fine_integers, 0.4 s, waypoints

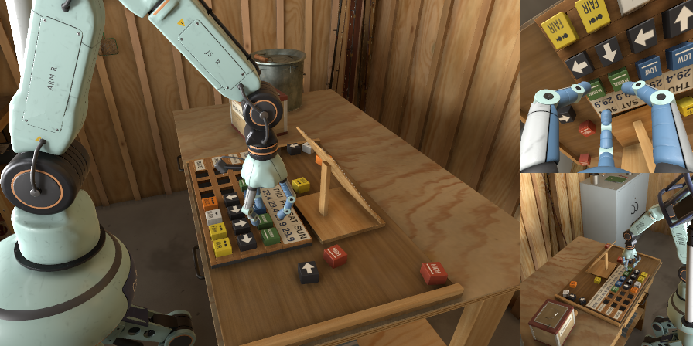R 362 -43 93, 0 1 -100, 80 59 1, 52, tips 0 -34 147, 29 17 147, -29 17 147. Base. Camera 200 -645 586, 21 82 -53, 96 -27 -4
36171,-4296,9314,-14125,-28020,-214,5168,0,-3396,14671,2909,1741,14707,-2921,1673,14679,0,0,0

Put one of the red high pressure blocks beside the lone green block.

36817,-17027,9317,-15659,-27291,-36,5144,0,-3405,14669,2925,1737,14701,-2937,1671,14673,-20,-2,1
